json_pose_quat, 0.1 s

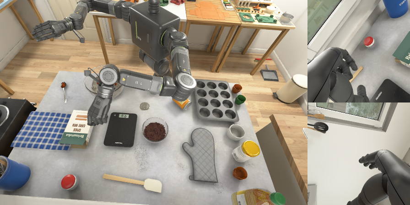R 566 -241 372, 95 -24 -22, 32 80 51, 96, tips 15 -12 123, 21 106 124, 4 106 125, -13 107 122, -28 104 102. L 565 301 250, 0 -1 -100, -93 -36 0, 21, tips 17 -22 106, 17 -72 107, 6 -44 75, -10 -40 66, -21 -39 60. Base. Camera 628 693 865, -41 -41 -82, -75 66 4
{"right": {"position": [0.566, -0.241, 0.372], "rotation": [0.618, 0.301, 0.720, 0.094], "gripper": 0.096, "thumb": [0.015, -0.012, 0.123], "index": [0.021, 0.106, 0.124], "middle": [0.004, 0.106, 0.125], "ring": [-0.013, 0.107, 0.122], "little": [-0.028, 0.104, 0.102]}, "left": {"position": [0.565, 0.301, 0.250], "rotation": [0.003, 0.825, -0.566, 0.002], "gripper": 0.021, "thumb": [0.017, -0.022, 0.106], "index": [0.017, -0.072, 0.107], "middle": [0.006, -0.044, 0.075], "ring": [-0.010, -0.040, 0.066], "little": [-0.021, -0.039, 0.060]}, "base": [0.000, 0.000, 0.000]}

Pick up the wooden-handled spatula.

{"left": {"position": [0.573, 0.352, 0.219], "rotation": [0.001, 0.839, -0.544, 0.000], "thumb": [0.017, -0.021, 0.106], "index": [0.017, -0.073, 0.108], "ring": [-0.010, -0.040, 0.065]}}
